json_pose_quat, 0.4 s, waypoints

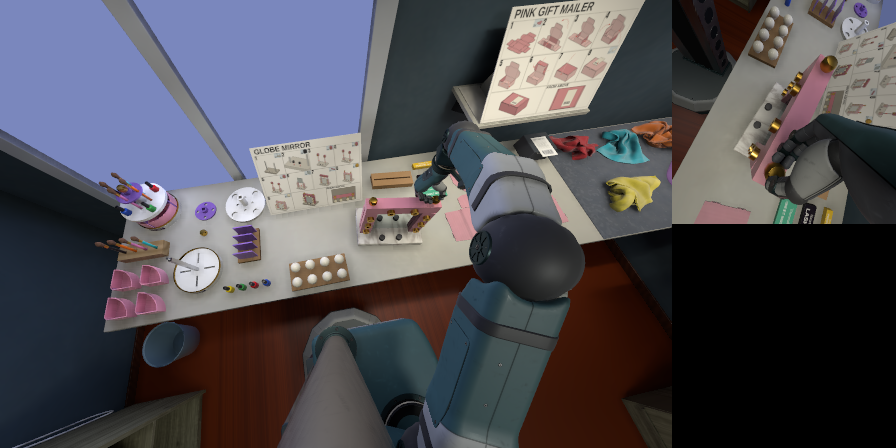R 326 529 281, 56 -22 -80, -75 27 -60, 19, tips 15 31 124, 23 62 125, 6 66 126. Base. Head 80 67. Camera -51 230 913, 7 39 -92, 99 -17 0
{"arm": {"position": [0.326, 0.529, 0.281], "rotation": [0.177, -0.543, 0.778, -0.263], "gripper": 0.019, "thumb": [0.015, 0.031, 0.124], "index": [0.023, 0.062, 0.125], "middle": [0.006, 0.066, 0.126]}, "base": [0.000, 0.000, 0.000], "head": [1.398, 1.169]}

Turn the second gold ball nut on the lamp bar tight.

{"arm": {"position": [0.332, 0.534, 0.279], "rotation": [0.045, -0.142, 0.937, -0.315], "gripper": 0.004, "thumb": [0.015, 0.036, 0.123], "index": [0.023, 0.059, 0.124], "middle": [0.006, 0.062, 0.124]}, "head": [1.397, 1.169]}
